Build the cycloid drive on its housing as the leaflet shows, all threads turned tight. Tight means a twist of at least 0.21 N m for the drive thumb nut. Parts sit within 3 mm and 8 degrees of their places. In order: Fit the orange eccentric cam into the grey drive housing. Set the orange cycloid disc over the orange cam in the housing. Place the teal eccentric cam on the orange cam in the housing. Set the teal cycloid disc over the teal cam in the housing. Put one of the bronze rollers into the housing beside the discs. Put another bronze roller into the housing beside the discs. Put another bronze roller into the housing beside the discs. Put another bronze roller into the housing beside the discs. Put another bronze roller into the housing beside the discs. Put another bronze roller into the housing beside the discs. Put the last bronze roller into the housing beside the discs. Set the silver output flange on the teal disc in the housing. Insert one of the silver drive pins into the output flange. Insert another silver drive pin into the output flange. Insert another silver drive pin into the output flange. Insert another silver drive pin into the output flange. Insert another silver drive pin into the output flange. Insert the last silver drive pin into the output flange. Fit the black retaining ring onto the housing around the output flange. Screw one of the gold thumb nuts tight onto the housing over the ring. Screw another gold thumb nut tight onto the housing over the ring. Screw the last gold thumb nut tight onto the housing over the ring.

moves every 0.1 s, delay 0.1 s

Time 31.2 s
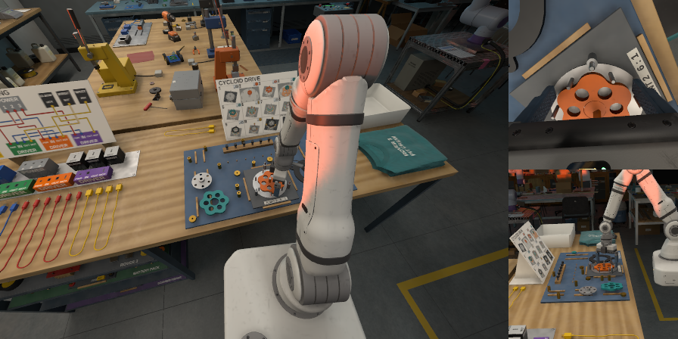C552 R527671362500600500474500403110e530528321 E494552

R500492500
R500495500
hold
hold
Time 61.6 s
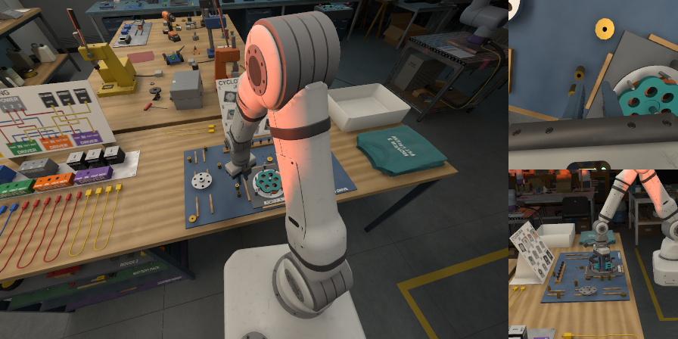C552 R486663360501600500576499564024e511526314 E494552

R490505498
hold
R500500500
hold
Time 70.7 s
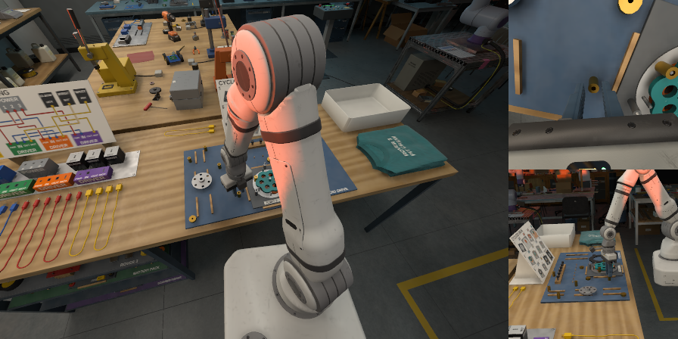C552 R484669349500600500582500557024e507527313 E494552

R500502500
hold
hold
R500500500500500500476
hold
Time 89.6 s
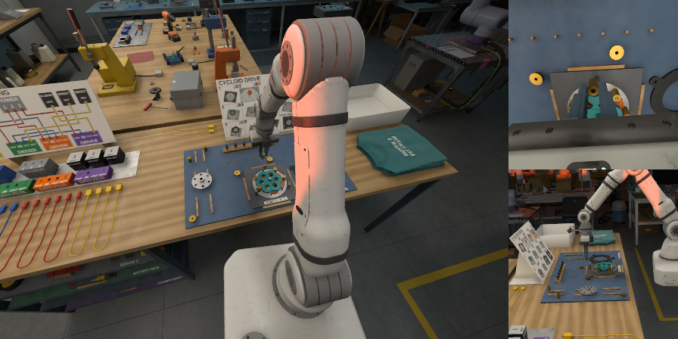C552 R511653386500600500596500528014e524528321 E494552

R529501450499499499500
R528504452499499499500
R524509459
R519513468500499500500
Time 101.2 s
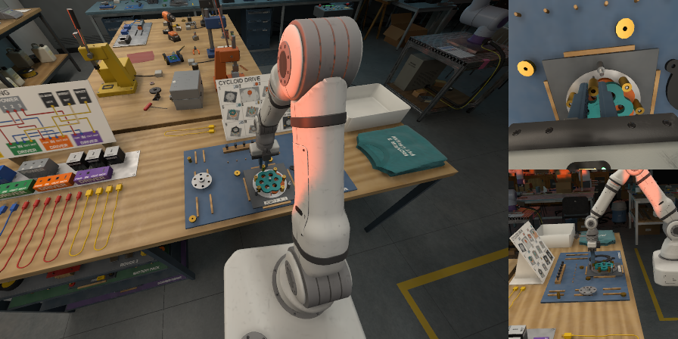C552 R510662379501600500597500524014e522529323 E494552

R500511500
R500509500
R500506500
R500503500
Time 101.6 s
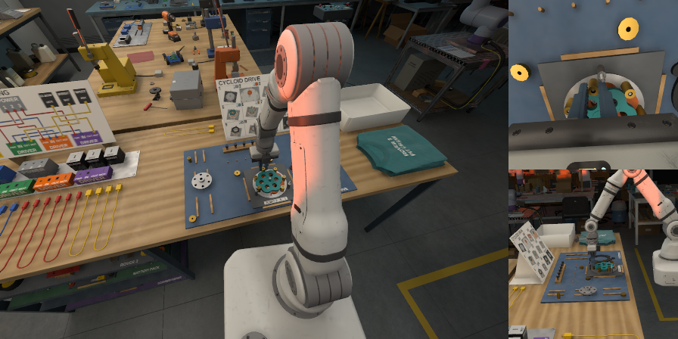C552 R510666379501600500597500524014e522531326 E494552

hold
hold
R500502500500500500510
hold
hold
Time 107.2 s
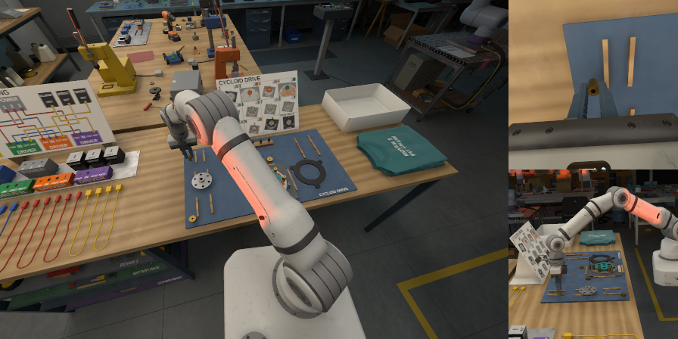C552 R425665396500600500597499525015e477563335 E494552

R545479477
R552488473
R555495471499501500500
R555499471
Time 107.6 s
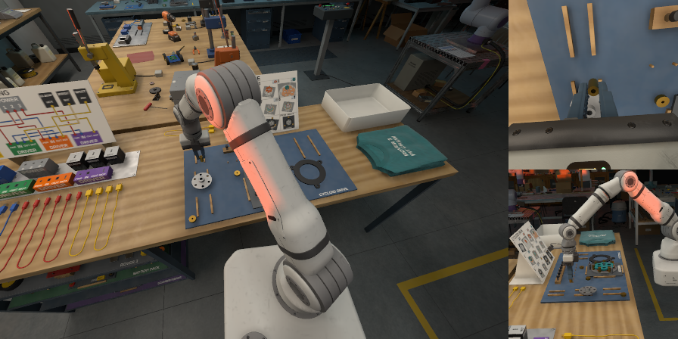C552 R444657387500600500597500525015e488545327 E494552

R555500472
R555500472500500499500
R555500471
R555499471
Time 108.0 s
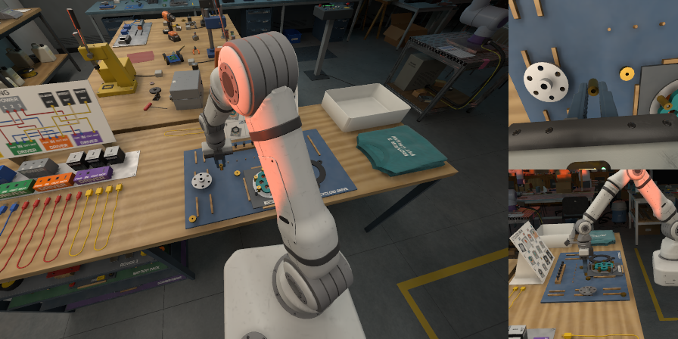C552 R468657374500600500597500525015e501533320 E494552

R555499472500501499500
R555500472
R555500472
R555500472
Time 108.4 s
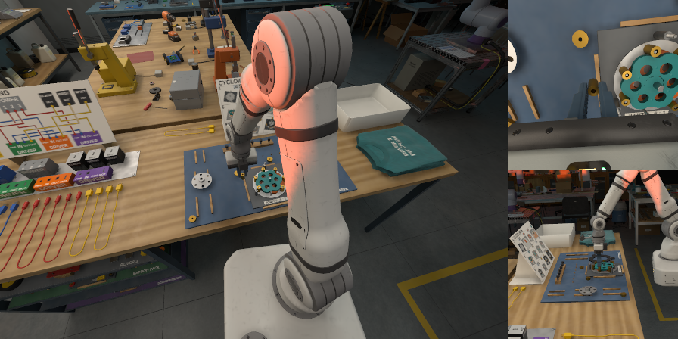C552 R491657362500600500597500524015e514525312 E494552

R553500473
R547502476
R538503480
R524504488
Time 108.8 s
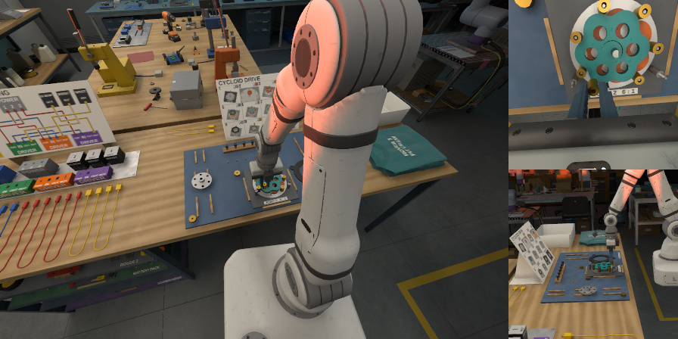C552 R513657351500600500597500524015e524520304 E494552

R512505495
R505503499
R501501500499501500500
hold
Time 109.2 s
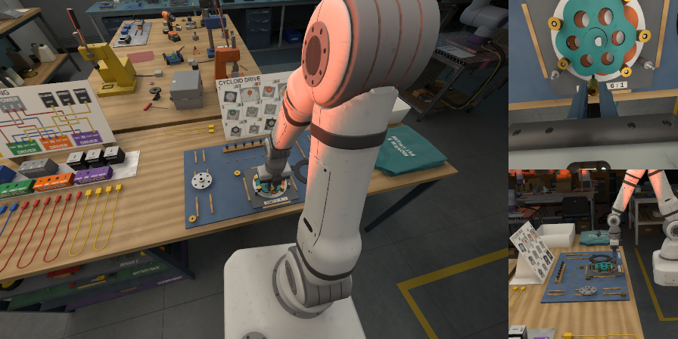C552 R518659349500600500597500524015e527519303 E494552

R500500500500500500500
hold
hold
R500502500
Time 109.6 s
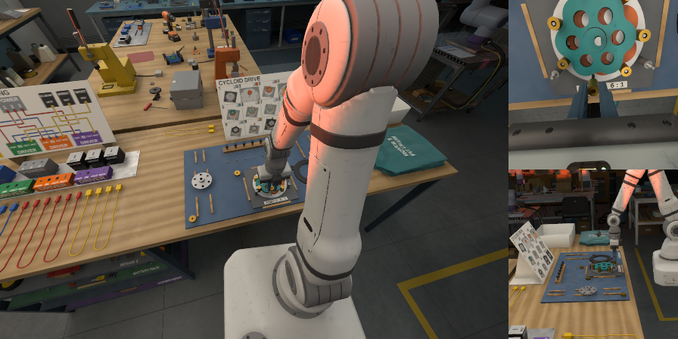C552 R518659349500600499597500523015e527519303 E494552

R500504500
R500505500
R500504500
R500502499
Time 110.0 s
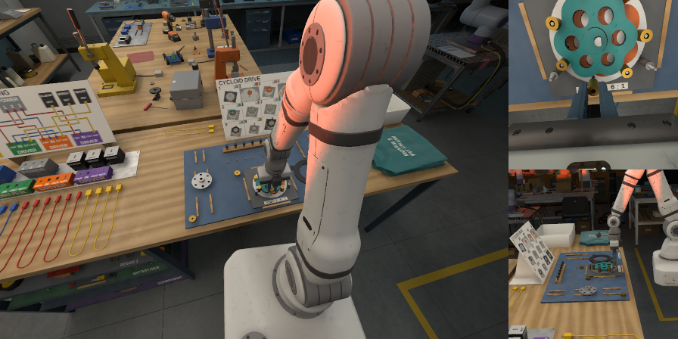C552 R518661349500600499597500523015e527520305 E494552

hold
hold
R500504499
R500508499
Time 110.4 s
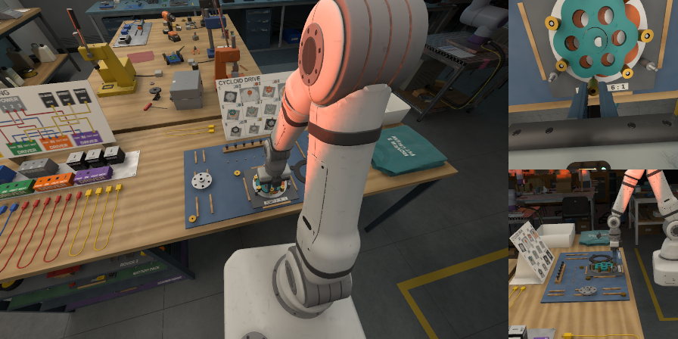C552 R518661349500600500597500523015e526520305 E494552

R500511499
R500511499
R500509499
R500507499
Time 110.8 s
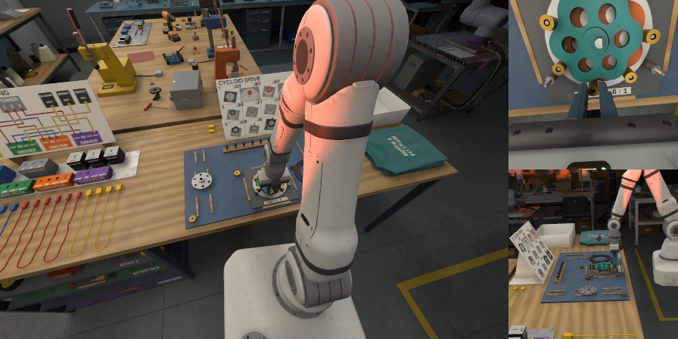C552 R518666348500600500597500523015e526522309 E494552

hold
hold
R500502499500500500510
R500502499500500500509
hold
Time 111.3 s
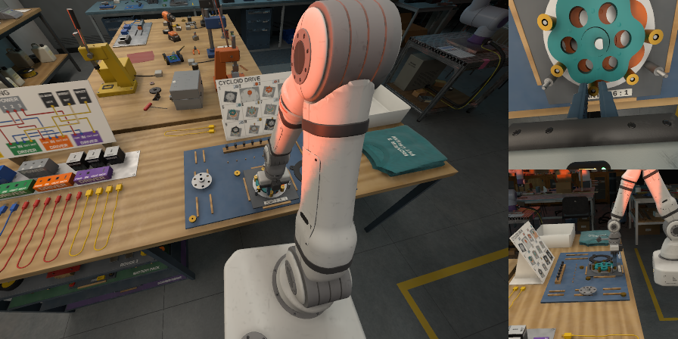C552 R518667349500600500597500523015e525523311 E494552

hold
hold
hold
R500495500
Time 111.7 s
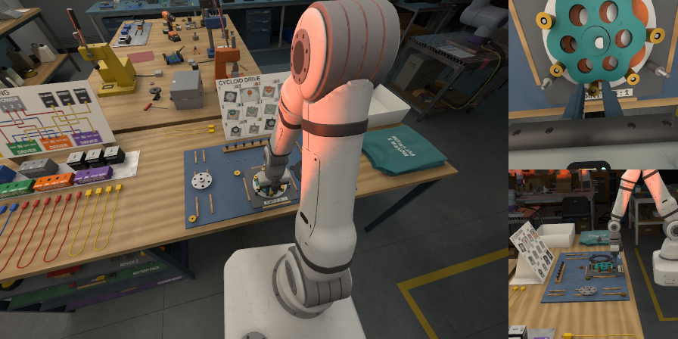C552 R518667348500600500597500523024e525523312 E494552

R500490500
R497483501
R491479502
R477482506
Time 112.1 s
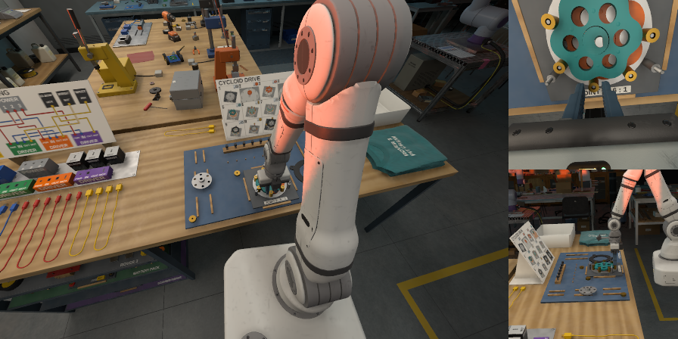C552 R517663348500600500597500523024e526521308 E494552

R463489509
R451495513
R445499514
R442500514
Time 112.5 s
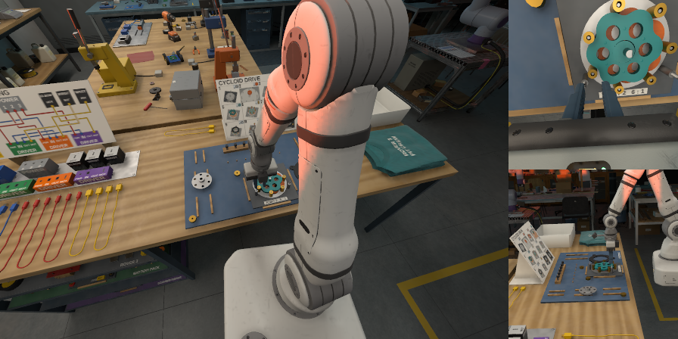C552 R503658352501600500597499523024e520520305 E494552

R441500515
R441500515
R441501515
R441503515
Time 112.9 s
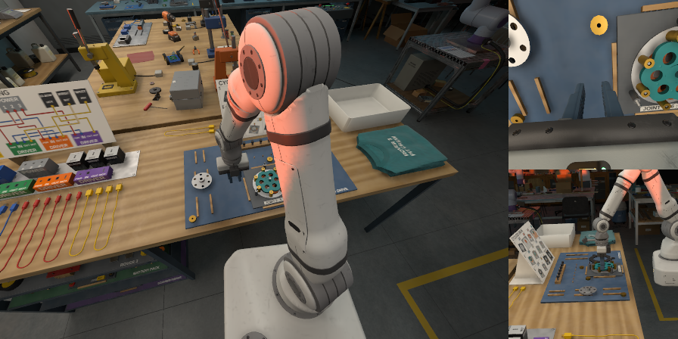C552 R478658358501600500597499523024e508525310 E494552

R442505515
R445510514
R451515513500501501500
R464515510
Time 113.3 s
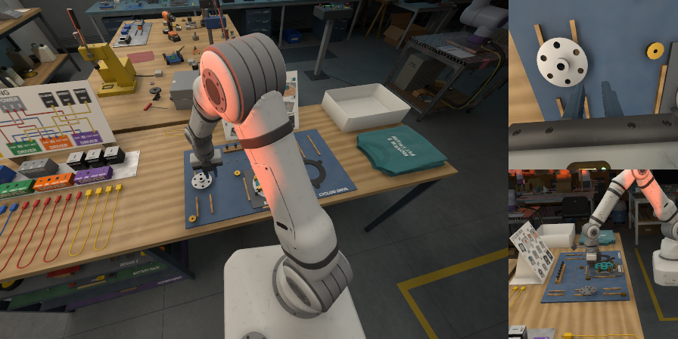C552 R454660364501600500597499523024e494533316 E494552

R478511506
R490505502
hold
hold
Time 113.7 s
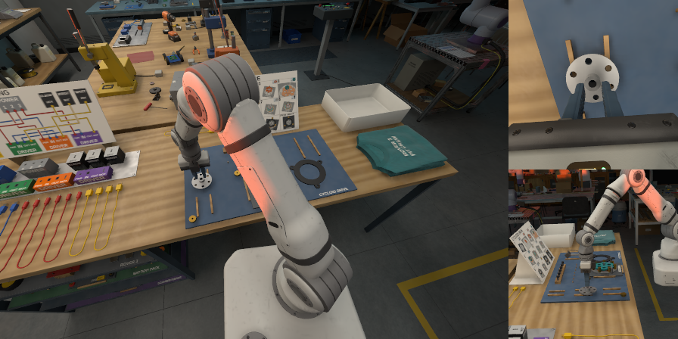C552 R442665367501600500597499522024e487540319 E494552

hold
hold
R500500500500500500512
hold
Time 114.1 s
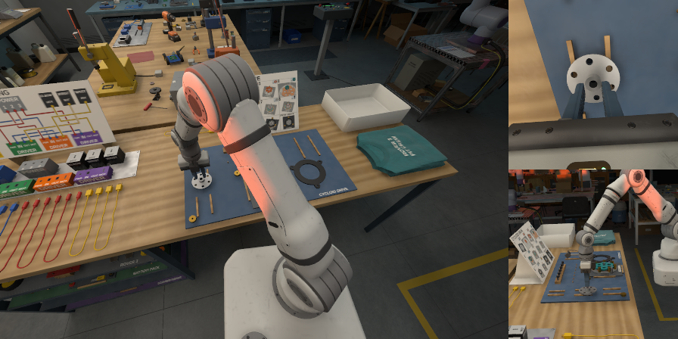C552 R442665367500600500597500522024e487540319 E494552

hold
hold
R500501500
R501507500
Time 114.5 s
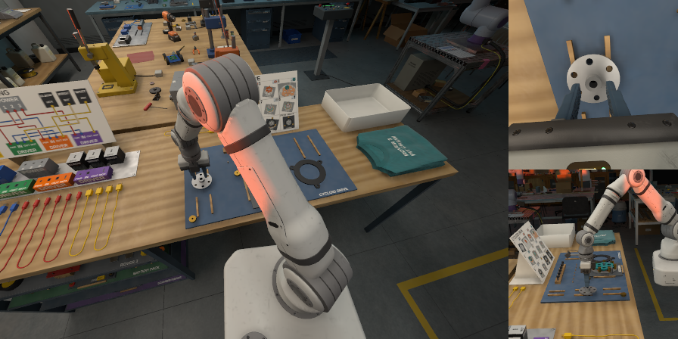C552 R442665367500600500597500522036e487540319 E494552

R501512500
R500514500
R500513500
R500507500
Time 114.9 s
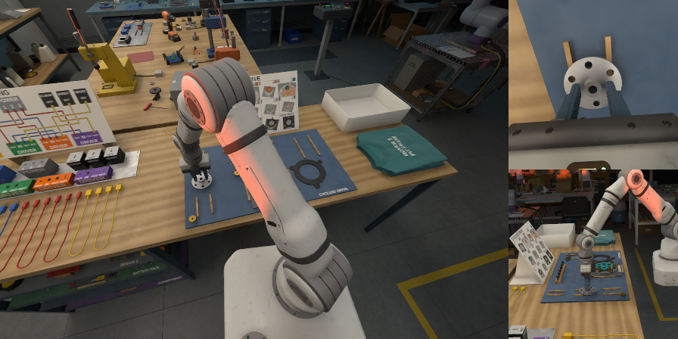C552 R443670367501600500597500522036e486542321 E494552

R500502500
hold
hold
R500500500500500500464
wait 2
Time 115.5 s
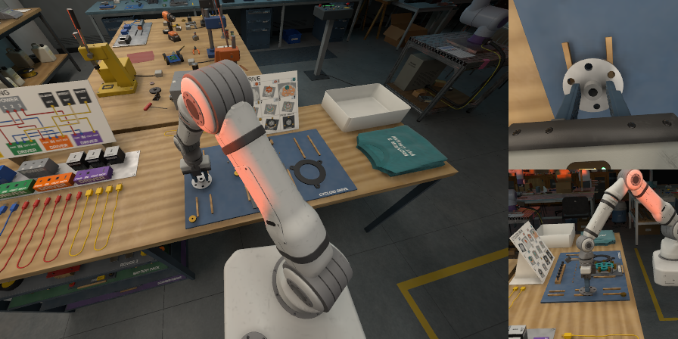C552 R443671367500600500597500522036e485543322 E494552

hold
hold
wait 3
R501495500
R502489500500499500500
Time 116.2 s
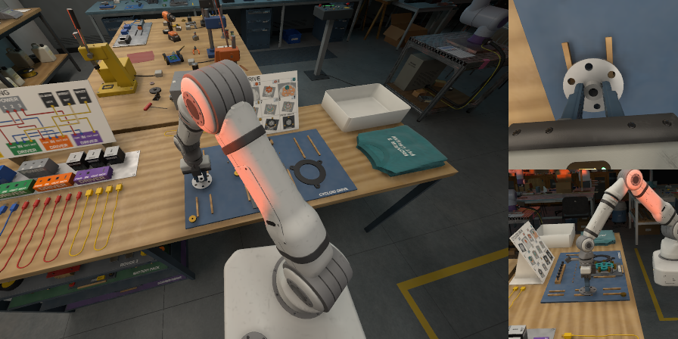C552 R443671367500600500597500522025e485543322 E494552

R510479499500498500500
R522472498500496500500
R538473498500493500500
R551480498500491500500
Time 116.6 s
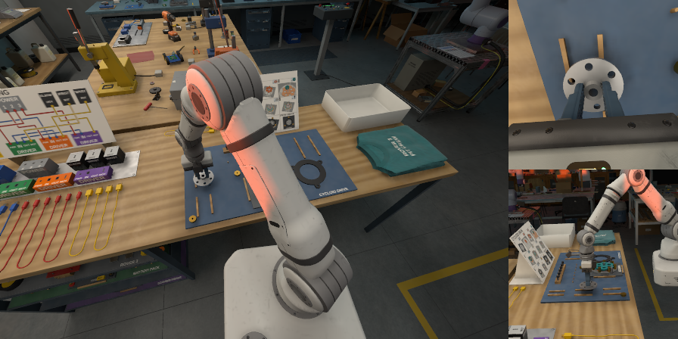C552 R447664367500600500597500526025e490538318 E494552

R558490498500490500500
R561497498500490499500
R562499497500489499500
R563499497500489499500
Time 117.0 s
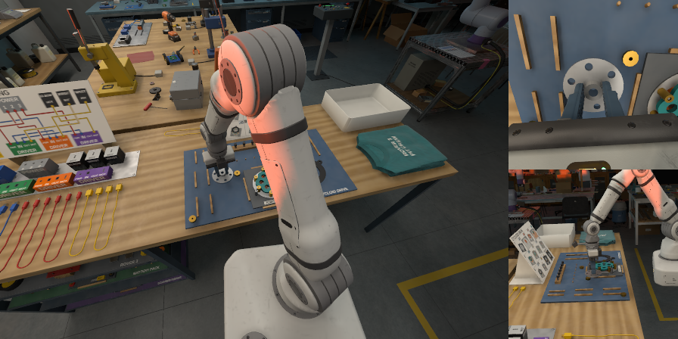C552 R470658366500600500592500539025e504529315 E494552

R563500497500489499500
R562500498500489499500
R560500498500489499500
R556500498500490500500
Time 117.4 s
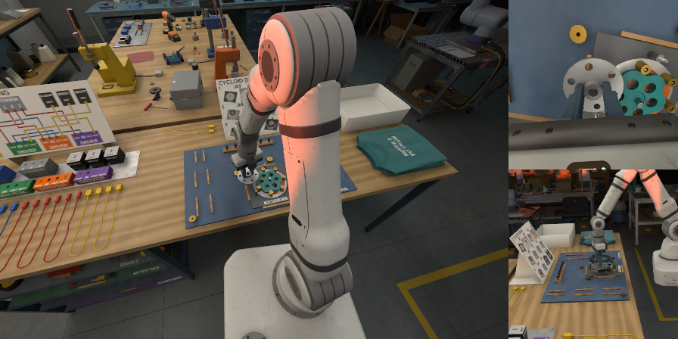C552 R497658365500600499585500553025e517525313 E494552

R544501498500492499500
R530503499500495499500
R515504500
R506503500
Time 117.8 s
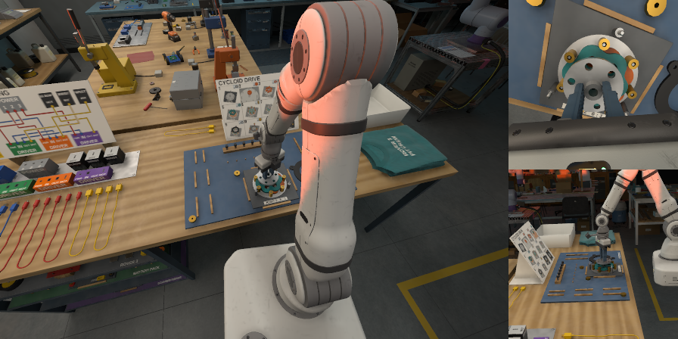C552 R516659364500600499578500563025e526523313 E494552

R501501500
hold
hold
R500501500
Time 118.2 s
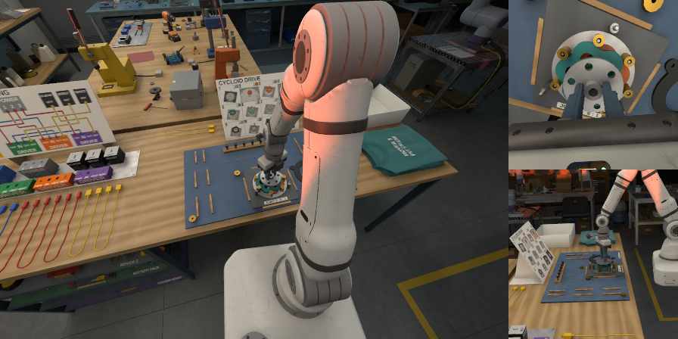C552 R517660364500600499577500563025e526523313 E494552

R500503500
R500504500
R499503500
R499503500
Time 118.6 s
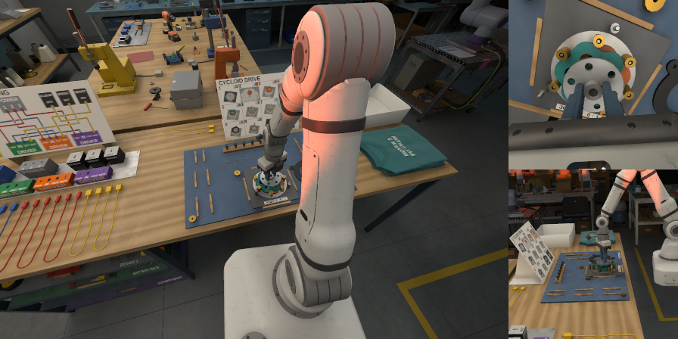C552 R517661364500600499577500563025e526524314 E494552

R500502500
hold
hold
hold
R500503500
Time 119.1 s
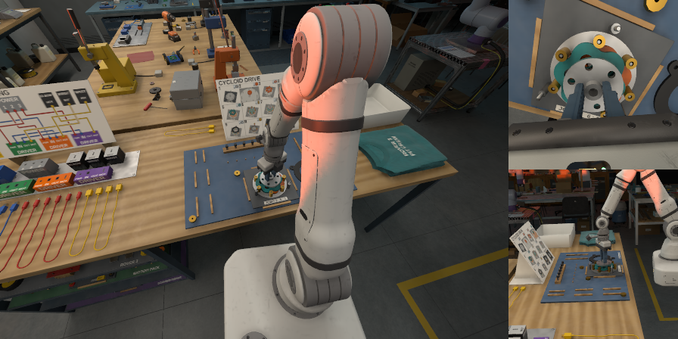C552 R517662364500600499578500563025e526524315 E494552

R500506500
R500507500
R500506500
hold
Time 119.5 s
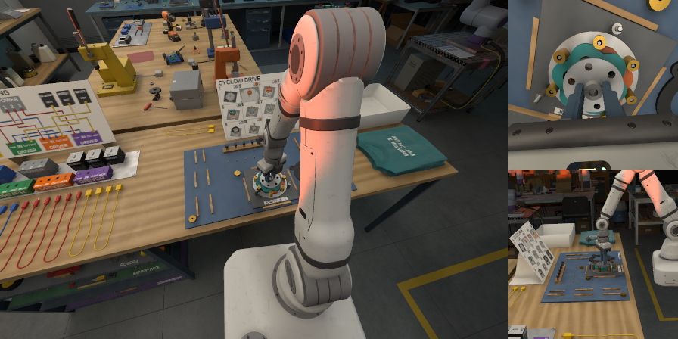C552 R517665364500600499578500563025e525526317 E494552

hold
R500502500500500500511
hold
hold
hold
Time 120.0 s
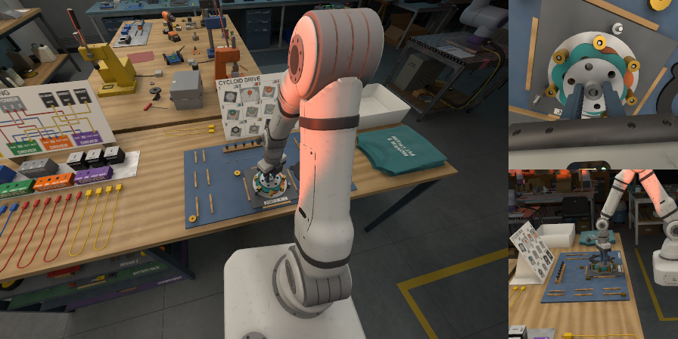C552 R517665365500600499578500563031e525526318 E494552

hold
hold
R500496500
R500492500
R499486503
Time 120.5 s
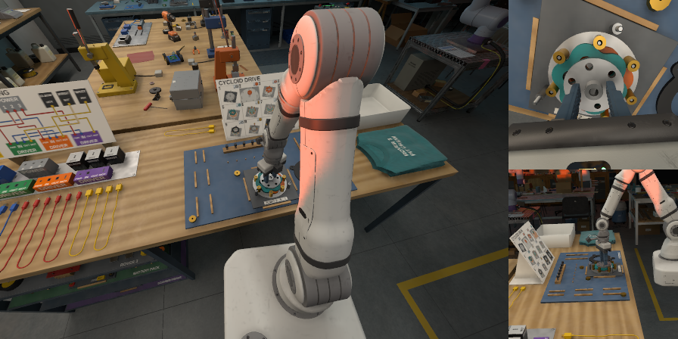C552 R517664364500600499578500563036e525526317 E494552

R497483509
R493486521
R489492534
R486497546
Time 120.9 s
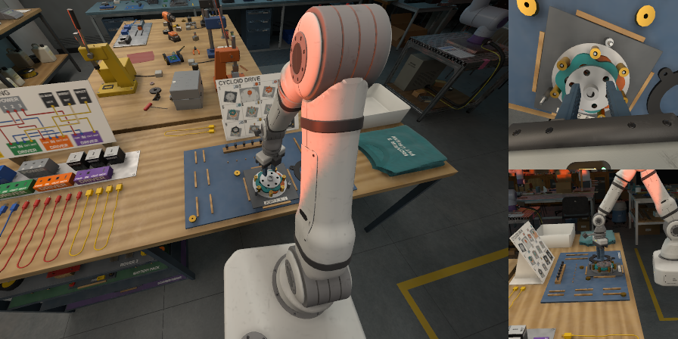C552 R515658371500600500578500563036e525524315 E494552

R483500553
R482500556
R482500557
R482500557
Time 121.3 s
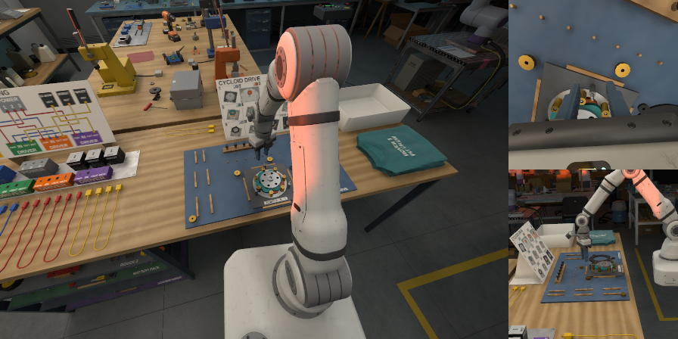C552 R508658393500600499578500563036e522532327 E494552

R481502556
R482505552501499500500
R485508545
R490509532
